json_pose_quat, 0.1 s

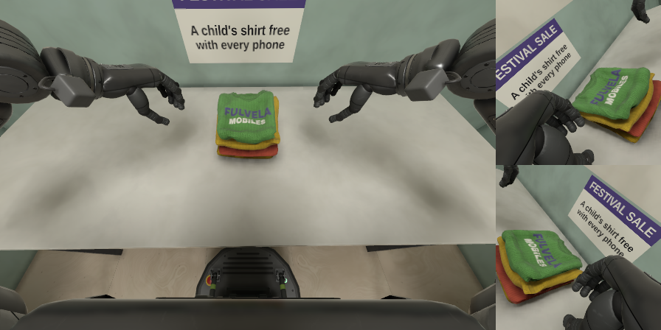R 454 -185 197, 14 21 -97, 80 55 23, 34, tips 15 23 124, 21 71 125, 4 72 125, -12 71 121, -28 74 109. L 446 179 197, 14 -21 -97, -80 55 -24, 34, tips 15 -22 124, 21 -71 125, 4 -71 125, -13 -72 121, -28 -74 109. Base. Head 0 50. Camera 141 0 460, 52 0 -85, 0 -100 0
{"right": {"position": [0.454, -0.185, 0.197], "rotation": [0.011, 0.459, 0.879, 0.127], "gripper": 0.034, "thumb": [0.015, 0.023, 0.124], "index": [0.021, 0.071, 0.125], "middle": [0.004, 0.072, 0.125], "ring": [-0.012, 0.071, 0.121], "little": [-0.028, 0.074, 0.109]}, "left": {"position": [0.446, 0.179, 0.197], "rotation": [0.017, -0.457, 0.880, -0.126], "gripper": 0.034, "thumb": [0.015, -0.022, 0.124], "index": [0.021, -0.071, 0.125], "middle": [0.004, -0.071, 0.125], "ring": [-0.013, -0.072, 0.121], "little": [-0.028, -0.074, 0.109]}, "base": [0.000, 0.000, 0.000], "head": [0.002, 0.872]}

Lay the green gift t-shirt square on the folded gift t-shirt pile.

{"right": {"position": [0.451, -0.191, 0.203], "rotation": [0.009, 0.470, 0.874, 0.121], "gripper": 0.053, "thumb": [0.015, 0.011, 0.124], "index": [0.021, 0.083, 0.125], "middle": [0.004, 0.083, 0.125], "ring": [-0.012, 0.083, 0.121], "little": [-0.028, 0.085, 0.109]}, "left": {"position": [0.443, 0.185, 0.203], "rotation": [0.016, -0.468, 0.876, -0.119], "gripper": 0.053, "thumb": [0.015, -0.011, 0.124], "index": [0.021, -0.083, 0.125], "middle": [0.004, -0.083, 0.125], "ring": [-0.013, -0.083, 0.121], "little": [-0.028, -0.085, 0.109]}, "head": [0.005, 0.872]}
